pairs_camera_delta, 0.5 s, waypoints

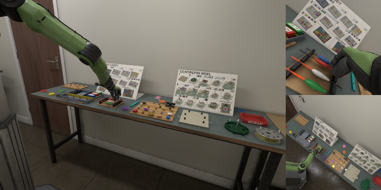R -210 31 1173, 4 89 46, 38 -44 81, 1, tips 15 39 124, 24 55 125, 6 55 125, -10 40 62. Base. Camera 455, 3 -95 -32

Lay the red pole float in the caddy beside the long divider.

position x=-70 y=-61 z=+24 rotation rx=-1.9 ry=+3.6 rz=-6.9 grip=-1 thumb thumb_x=+0 thumb_y=+5 thumb_z=-2 index index_x=-1 index_y=-2 index_z=+0 middle middle_x=+0 middle_y=-3 middle_z=-1 ring ring_x=+0 ring_y=+1 ring_z=-3 | base forward=+0 left=+0 turn_left=+0.1
